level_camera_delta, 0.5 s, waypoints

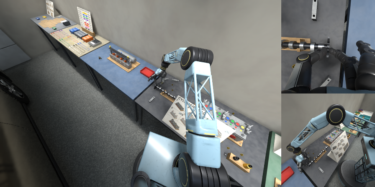R 184 854 737, -23 94 -26, -75 0 66, 1, tips 0 -14 175, 30 96 176, 0 11 177, -30 95 176. Base. Camera 939, 0 82 57, 100 0 0

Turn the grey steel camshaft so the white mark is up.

R501501501497500502502t500499500i500501500m500501500r500501500 B500500500
